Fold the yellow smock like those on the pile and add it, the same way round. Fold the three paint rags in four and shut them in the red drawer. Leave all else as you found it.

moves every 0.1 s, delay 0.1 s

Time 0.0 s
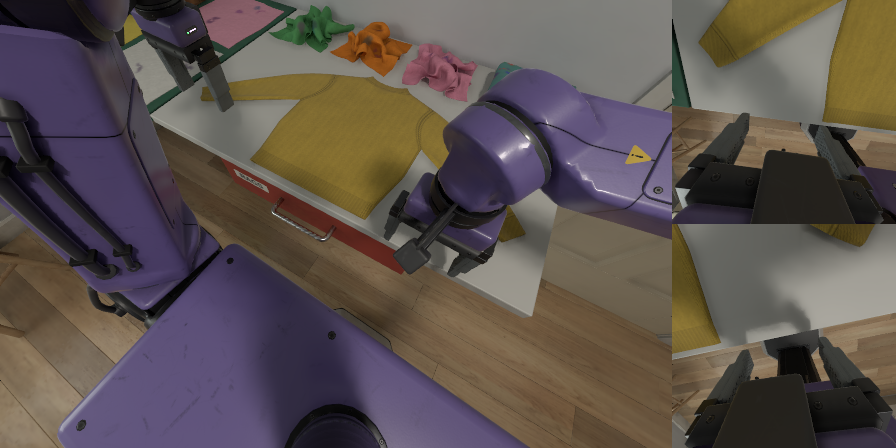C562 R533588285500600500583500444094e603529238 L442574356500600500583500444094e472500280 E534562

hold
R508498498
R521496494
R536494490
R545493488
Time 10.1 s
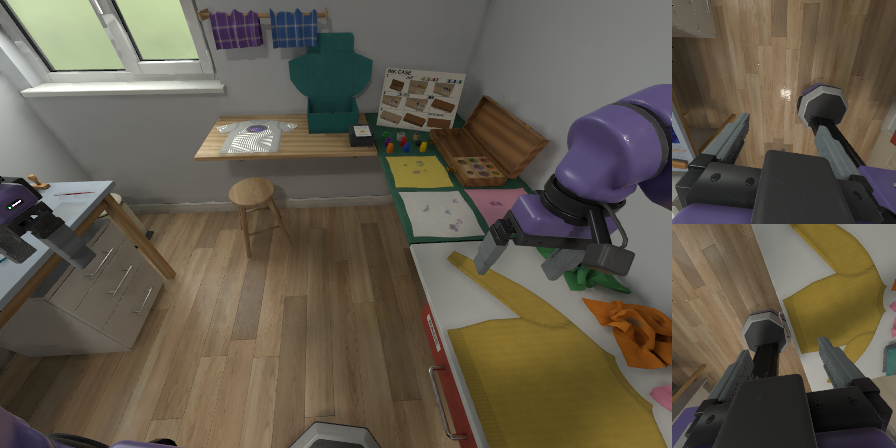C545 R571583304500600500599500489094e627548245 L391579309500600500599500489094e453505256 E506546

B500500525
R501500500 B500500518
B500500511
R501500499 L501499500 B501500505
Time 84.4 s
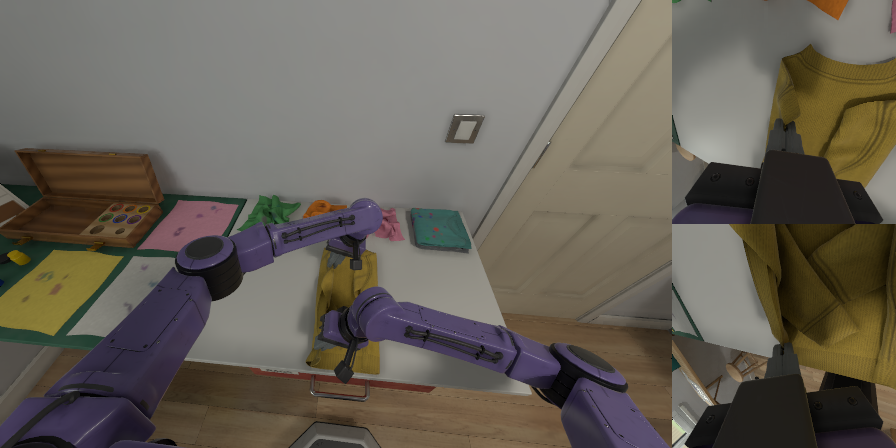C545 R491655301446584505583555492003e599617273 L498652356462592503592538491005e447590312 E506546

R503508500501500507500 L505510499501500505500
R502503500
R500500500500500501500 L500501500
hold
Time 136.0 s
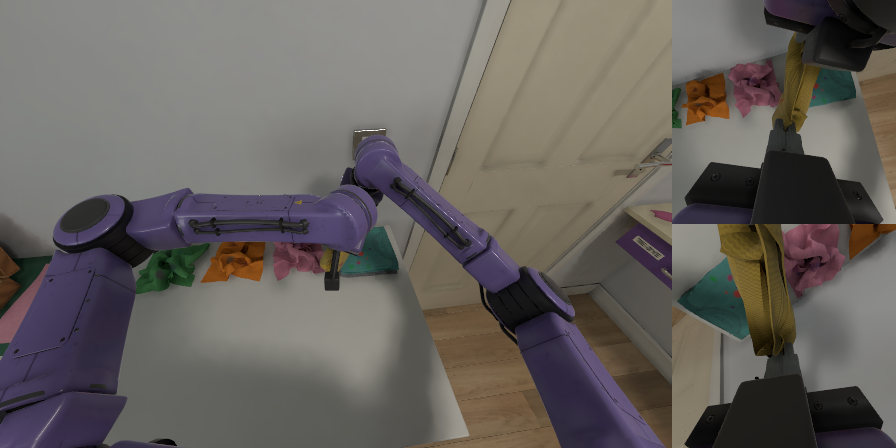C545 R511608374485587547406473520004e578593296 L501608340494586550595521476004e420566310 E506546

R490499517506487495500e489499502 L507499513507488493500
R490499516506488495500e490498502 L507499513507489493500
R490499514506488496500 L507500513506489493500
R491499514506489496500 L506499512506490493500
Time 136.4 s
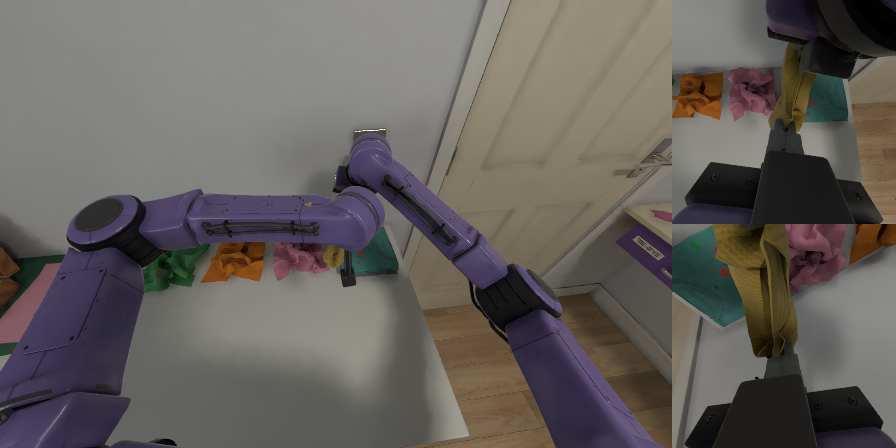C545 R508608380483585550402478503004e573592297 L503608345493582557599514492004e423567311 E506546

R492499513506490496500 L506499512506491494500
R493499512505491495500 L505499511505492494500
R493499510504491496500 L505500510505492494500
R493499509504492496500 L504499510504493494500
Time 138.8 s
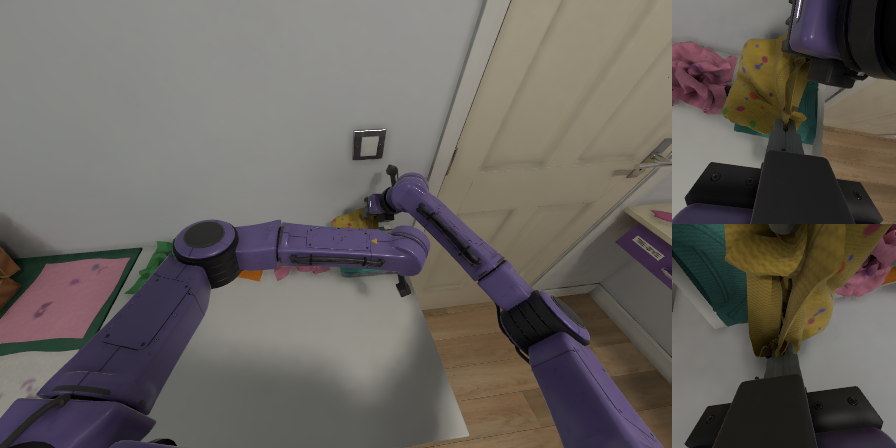C545 R525633390464578551407475472004e586602290 L529633355492577564599500511004e450581313 E506546

L504502500
hold
hold
R500500500
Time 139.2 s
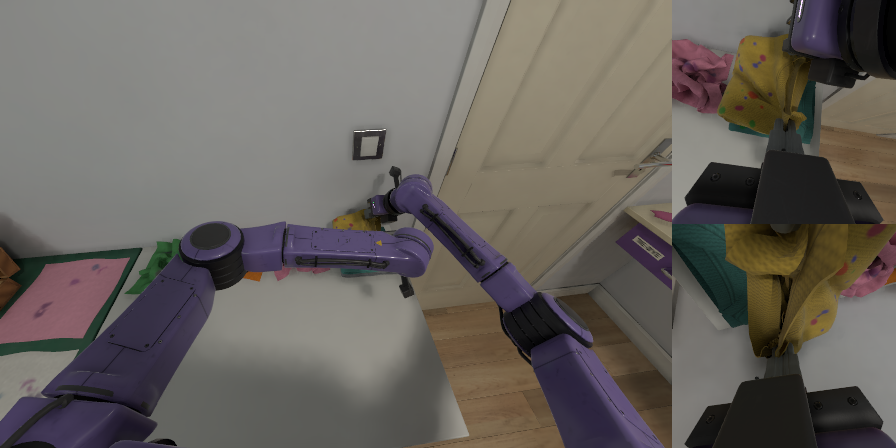C545 R527634390463578551408475471004e587603290 L531634355493577564599500511004e452582312 E506546

hold
hold
R504500497499499501500 L504500497499499500500
R508500494497499501500 L508501494496499499500
R511501493495499501500e510493499 L512501492494500499500
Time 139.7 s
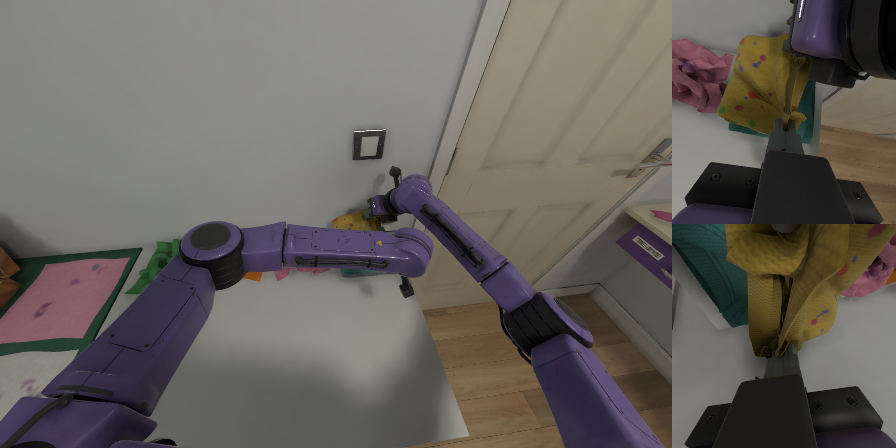C545 R527634390463578550408475471004e587603289 L531634355492577563599500511004e452582312 E506546

R512501493494499501500e509491500 L513502493493500499500
R512503496494499501500e506492501 L513503495494500499500
R512505498494498501500 L512505498494500499500
R512510501495499500500 L511509501495500499500
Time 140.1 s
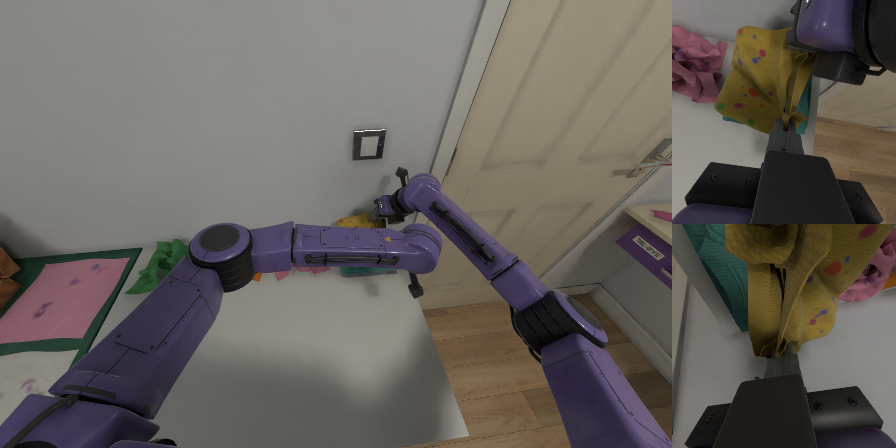C545 R531634388461581545408471472004e590600289 L535635353493582557599500512004e456582311 E506546

R511513502496500500500 L510513503496500499500
R507516503497500500500 L507515503497500499500e508509497
R503516503497500500500 L503516503498500499500e503512497
R500515503 L500515502
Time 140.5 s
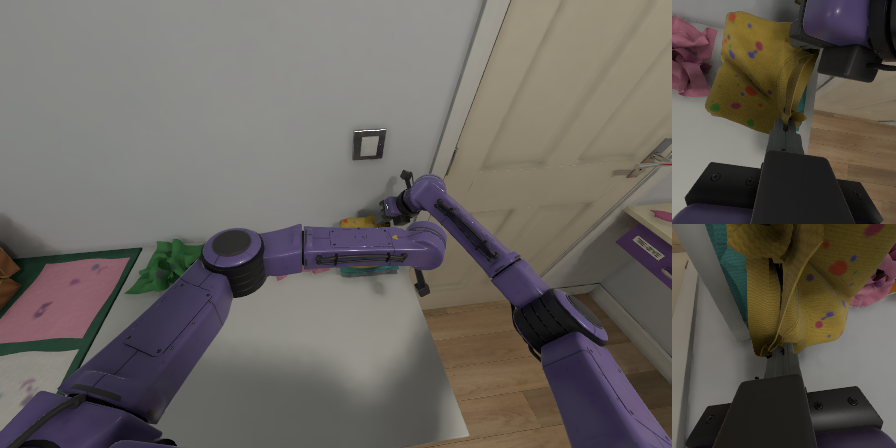C545 R535638388461583540409470473004e590600290 L539638353493585553599500512004e460584310 E506546

R498514502 L499514502
R498513501 L498513501500500500500
R497511501 L497511501
R497507501
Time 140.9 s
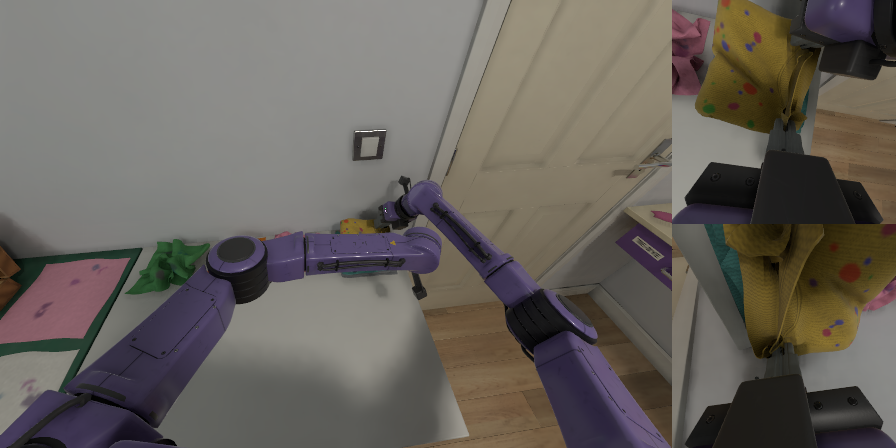C545 R535645389461584538408469474004e587601290 L539645354494586551599500512004e461587309 E506546

L498503501
hold
R500501500
hold
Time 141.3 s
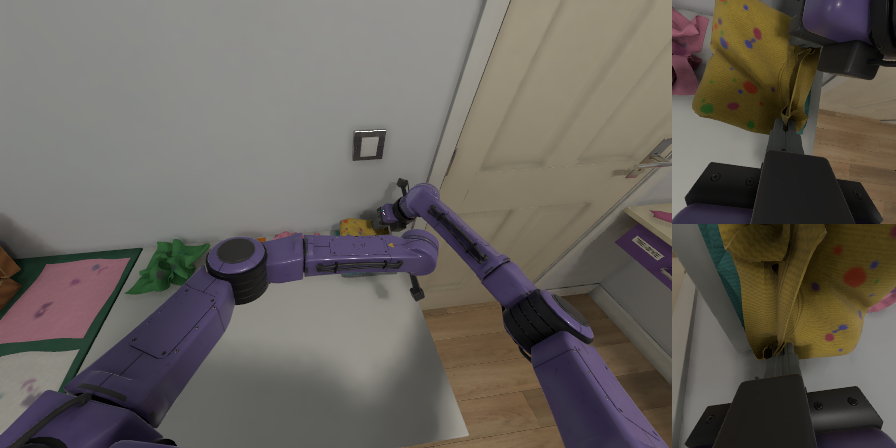C545 R534646390461584538408469474004e586602291 L539646355494585552599500511004e460588309 E506546

hold
hold
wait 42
R500501500500500500514 L500501500500500500514
hold
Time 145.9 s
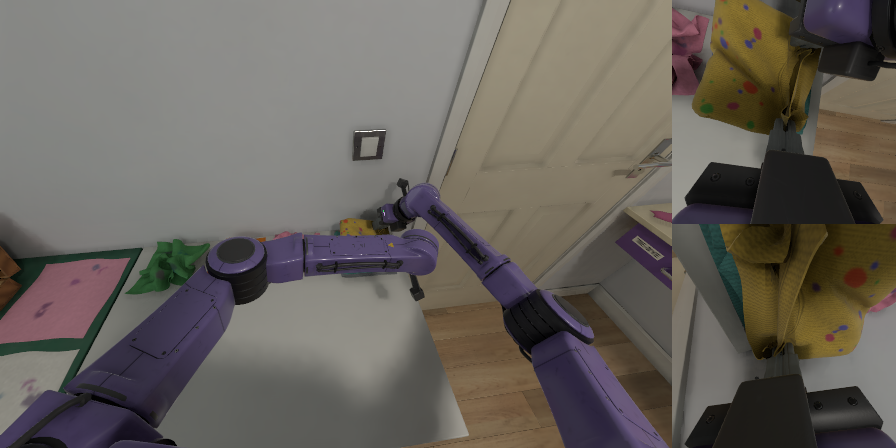C545 R534646390461584538409469474004e587602290 L538646355494585552599500512004e460588309 E506546

hold
hold
R501500501500500500510 L501500500500500500510
R503500501500500499500 L503500501500500499500
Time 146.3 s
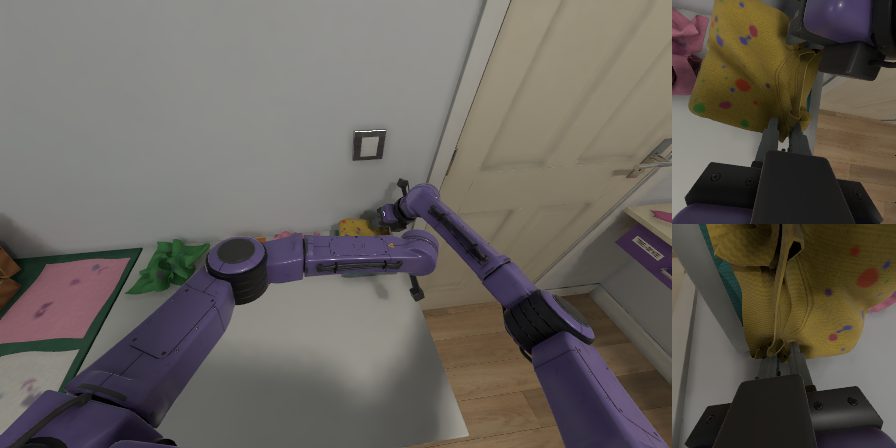C545 R534646389461584538409469474018e587602290 L538646355494585552599500511018e460588309 E506546

R506500501e500503499 L506500501500501498500
R509500501501501498500 L509499501500502497500
R510500501 L510499501500502496500
R512499501501501498500 L511498501500502496500
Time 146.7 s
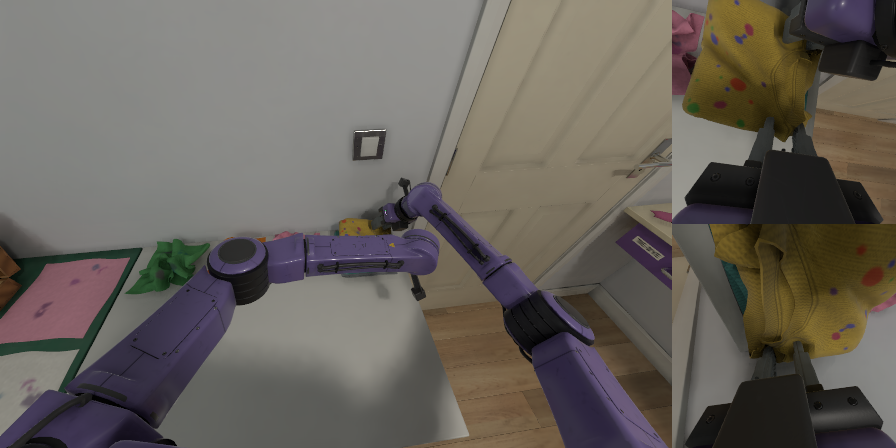C545 R536646389462584539408470474027e587602290 L540646355496586552599498510028e461588309 E506546

R512499500501501498500 L512499502501502496500
R512499501501501498500 L512499502501503496500
R512499501501501498500 L512499502501503496500
R512498501501501498500 L513498501500503496500e503504498
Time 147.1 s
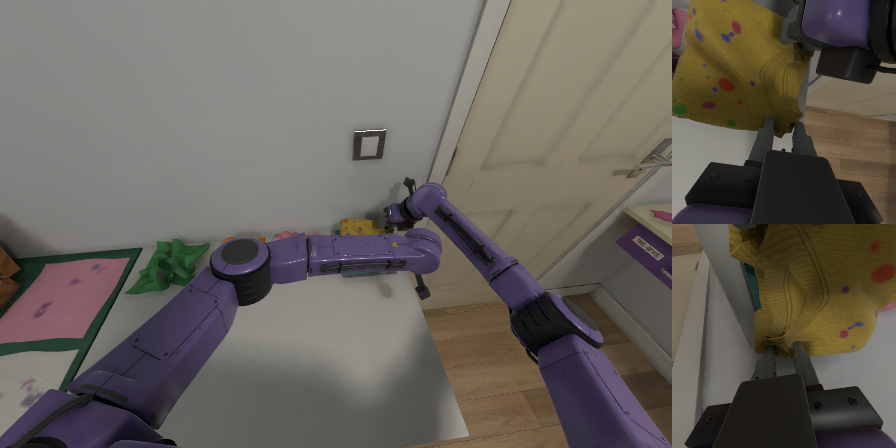C545 R541646390465584540407473475028e590602289 L544646355502585552599493508028e462588309 E506546

R513496499501501498500 L512496500500502496500
R513486496 L509488495500502497500
R512475491e515495495 L505479491
R512469488 L502473487
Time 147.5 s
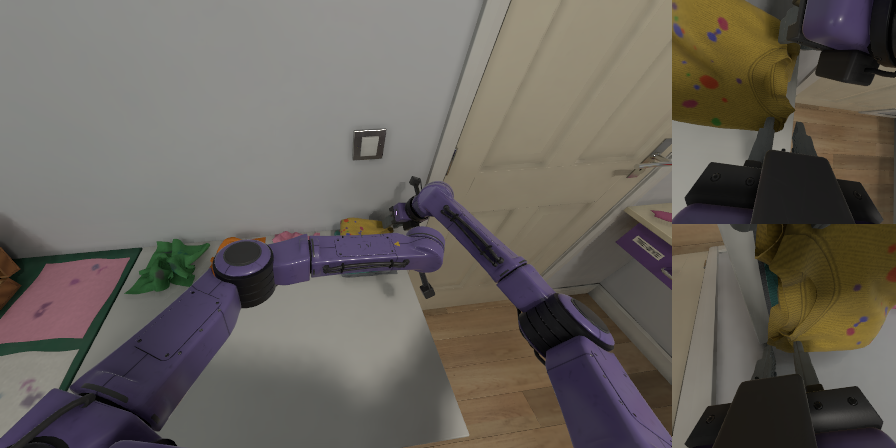C546 R545644389467585542406475476028e593601288 L549644355507585552599489505028e463588308 E506546

R511472485499502499500 L500474485
R512479485497506498500 L499478484499499500500e496492502
R512485484495511497503 L497484483497499501503
R513488484494515496500 L493488481496499502500
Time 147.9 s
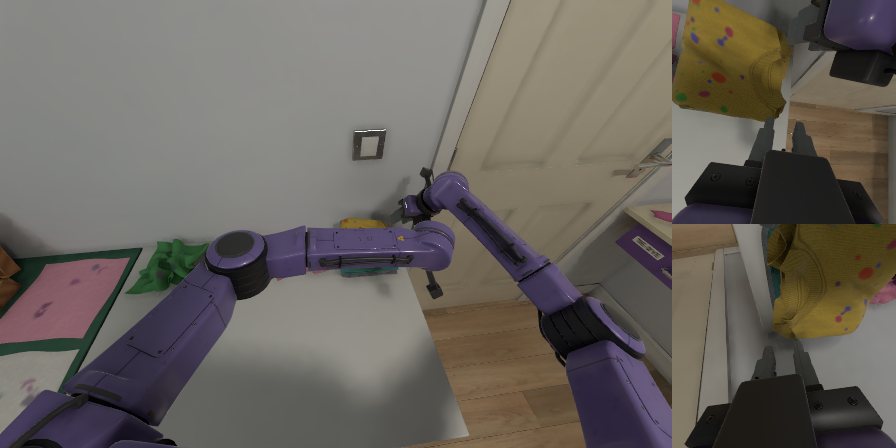C545 R549634385469585542405476479028e599598285 L549635350508585552599488504028e461584310 E506546

R514489482494516496500e511493496 L487489478495499502500
R514490481494517496500 L479489475494499502500
R514490480493518495504 L471490473493498502500
R514491480493519495500 L464491472493498503500e469493506
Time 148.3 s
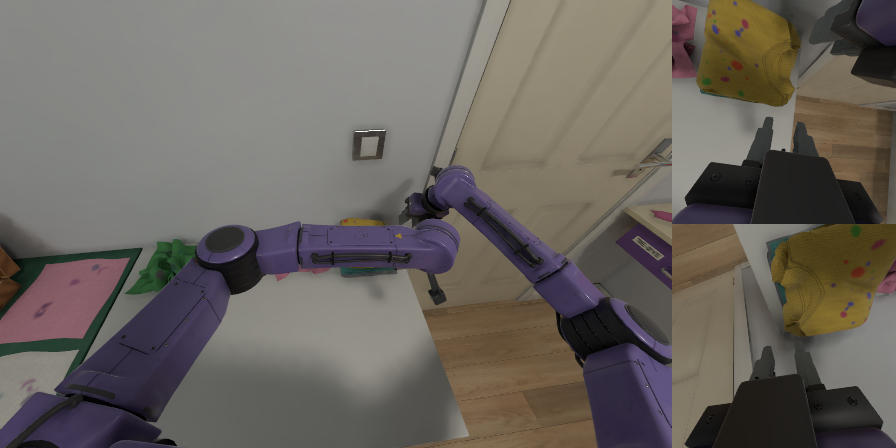C545 R555629378481589541402480499031e604595283 L545630342506588547599490506031e458582311 E506546

R514492479493519495500e507489498 L458492471493498503504
R513493477492519495500e505491499 L452493471493499503500
R512495476492520494504 L448494472493499503500
R511495477492521494500 L444494474492498503500
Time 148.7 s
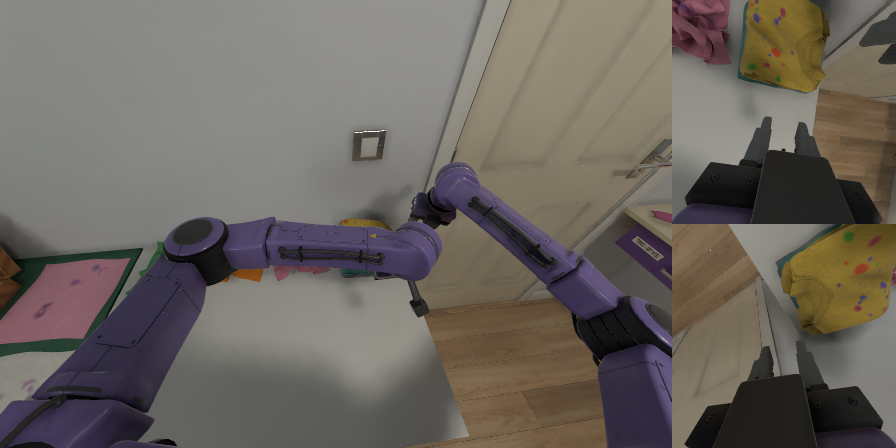C545 R560627370496593536404487524035e607591282 L530627332503592540599493508035e445579313 E506546

R510497476492521494500 L442496475492498503504e449487497
R508498476492521496500 L442497478492498503500e449492493
R505499476493521498500 L444498482492499503500e451496490
R503500477494521501500 L447499488493501503500e452498487
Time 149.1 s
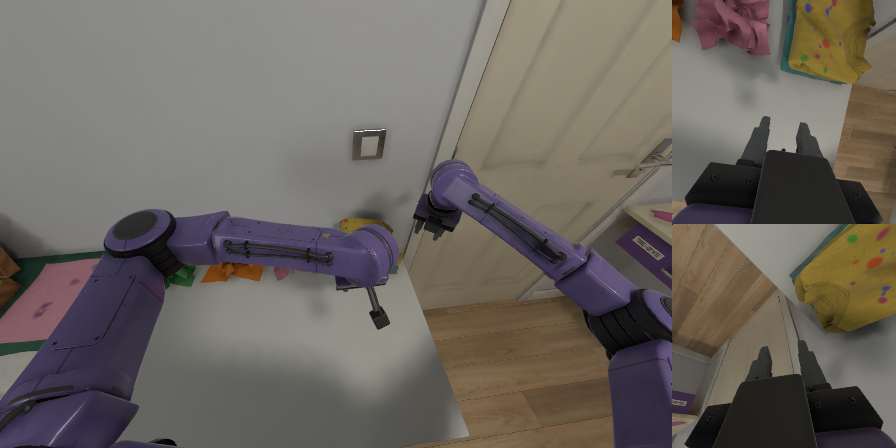C545 R563625361510596526413496549039e609586282 L510625323500595532599497510039e426575312 E506546

R502501477495522503500 L450501492494503502500e453502483
R502501478495522505500 L453502494496506502500e453505480
R501501478496522505500 L454502496497507501500e452508475
R501501479496521505500 L454503496497508501500e453509471
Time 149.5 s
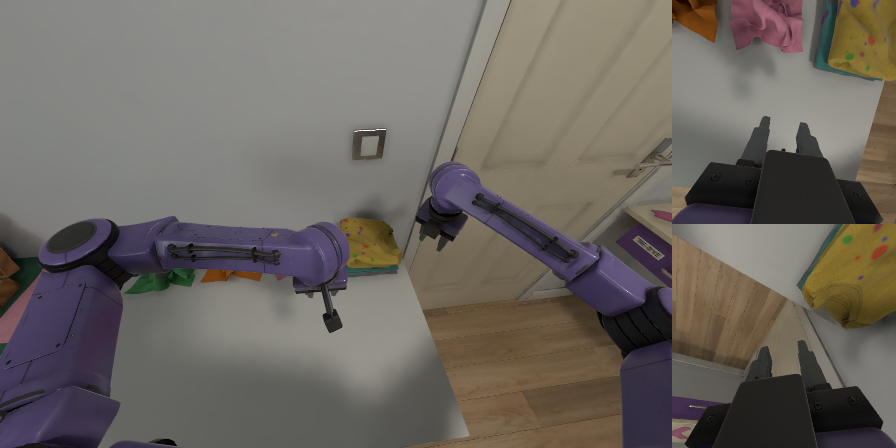C545 R564624353513598517430497571039e611583281 L491624319499597526600499507039e408575306 E506546

R501500479497520505500 L454504497497508501500e457509468
R500502480496520505500 L456506497497508501500
R500502481497519505500 L457506499498508501500
R501502483497519505500 L459506500498507501500
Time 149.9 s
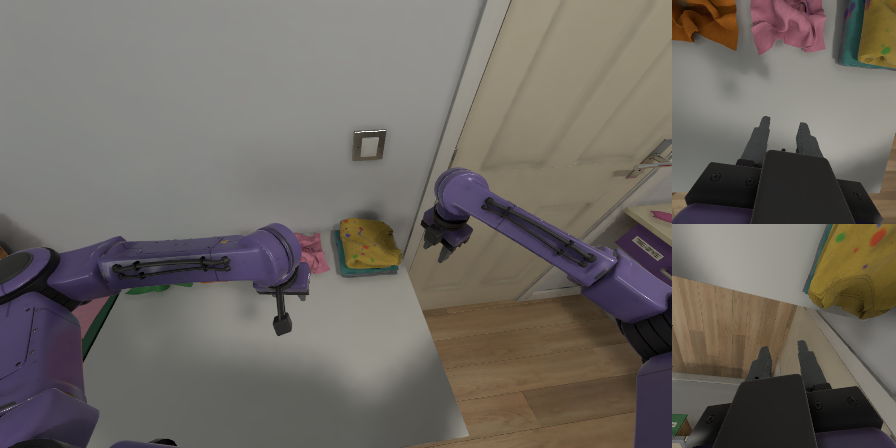C545 R565626345510599510451496587039e614581278 L475627318501597522600500496039e391579295 E506546

R501502483497518505500 L460507500498507501500
R501502484497517505500e507501492 L462507500498507501500
R500503485497516504500 L463507502498506500500
R500503486497514504500 L465507503498506500500
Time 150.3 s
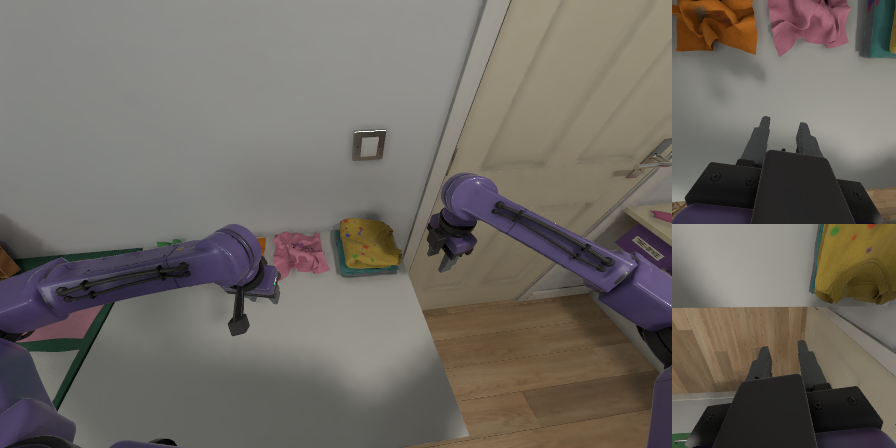C545 R565626339506600505473497596039e617580274 L460629318502598520599500487039e379579281 E506546

R500503487498514503500 L467508503498505500500
R500503488498513503500 L469508503499505501500
R500502490498511503500 L473507503499504501500
R500501494499507502500 L483504502
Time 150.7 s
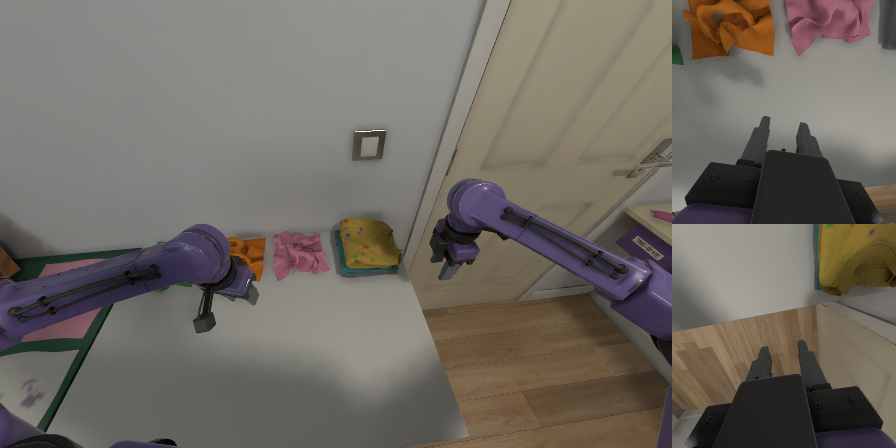C545 R565627334502600501491499600039e620579271 L448632320504598518598500480039e372578269 E506546

L493501501500501500500
hold
hold
R499500500 L501500501500501500500
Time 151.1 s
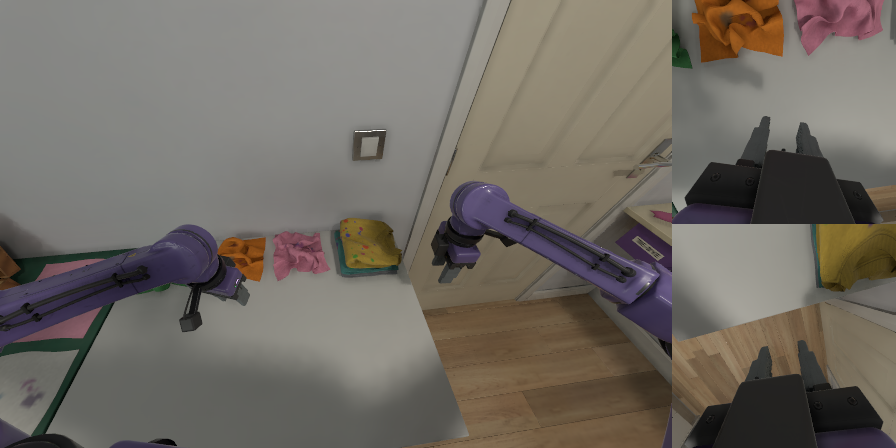C545 R565628333500600500497500600039e620579270 L443633320504598517597500477039e371577265 E506546

R488500499 L503500504499503501500
R476500498 L505501507499506501500
R465500498e485501518 L506501510499508501500
R461500498e481501521 L507502512499509501500
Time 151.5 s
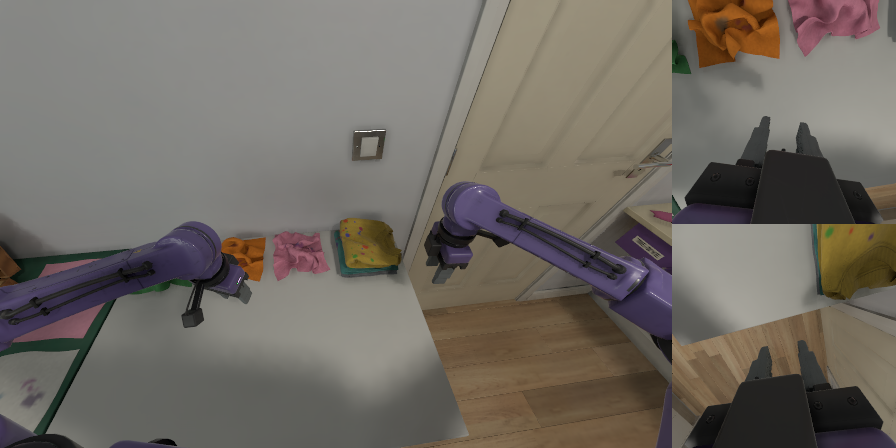C545 R559628332500600500497500600039e619579272 L444633322504599516596501473039e371577267 E506546

R458500498e479501522 L507502513498510501500e508507517
R458500499500500500497e477499522 L509502513498511502497e509509519
R457501500e476499522 L509504513499512502500
R456501501e473500522 L509504514499512502500
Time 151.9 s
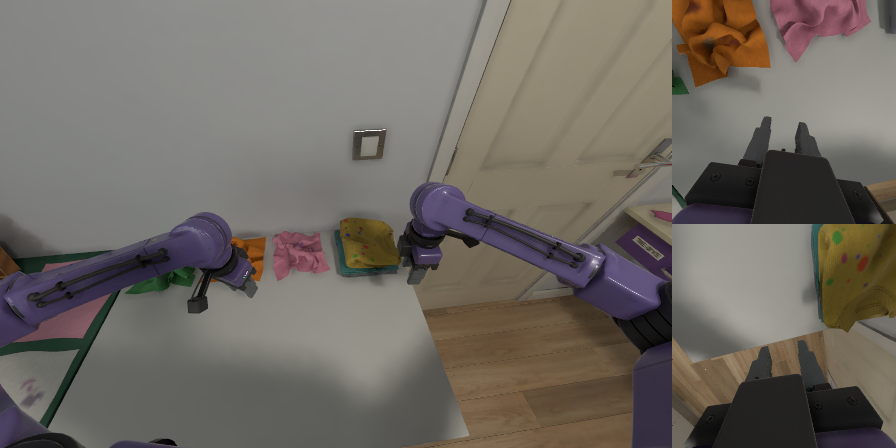C545 R544628332501600500497500600036e612579280 L447633326504599513592502460036e374579273 E506546

R456501502500500501500 L508506515499512502500
R456501502 L509506515498513502500
R457501503 L509508515498514502500
R458502504500500500496e466501518 L509508515498514502497
